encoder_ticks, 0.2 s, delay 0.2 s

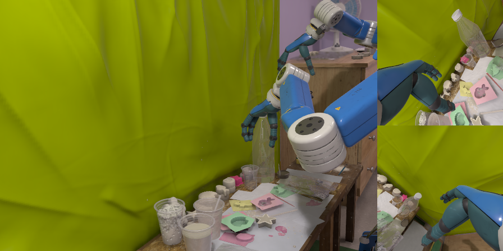R joints 72 63 -46 128 66 -97 74, 492 -126 407, 0 0 -100, 100 0 0, 96, tips 15 -12 123, 21 106 124, 4 106 125. L joints 32 55 -35 131 35 -87 43, 494 176 237, 6 14 -99, -96 27 -2, 74, tips 15 -2 124, 21 -92 125, 4 -92 125. Torso joints 322. Camera -4 1224 593, 57 -78 -25, -82 -57 -7
2863,2761,1525,3505,2795,943,2891,96,15,-12,123,21,106,124,4,106,125,2412,2672,1651,3533,2450,1060,2535,74,15,-2,124,21,-92,125,4,-92,125,322

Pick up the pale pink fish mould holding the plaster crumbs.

2863,2761,1525,3505,2795,943,2891,96,15,-12,123,21,106,124,4,106,125,2364,2596,1519,3461,2284,1154,2508,74,15,-2,124,21,-91,125,4,-92,125,322
